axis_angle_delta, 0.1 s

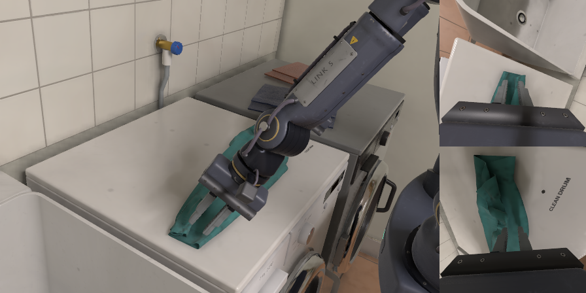R 476 -91 40, 42 27 -87, -84 -24 -48, 22. L 464 307 43, 44 25 -87, 85 21 49, 22. Base. Camera 174 824 525, 41 -78 -48, -86 -51 10

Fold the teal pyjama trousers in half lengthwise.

right position: -1.2 -0.2 1.6; rotation: -0.64 0.51 -0.58 6.1
left position: -1.2 -0.5 1.5; rotation: -0.61 0.55 -0.57 5.3
base: 0.0 0.0 0.0
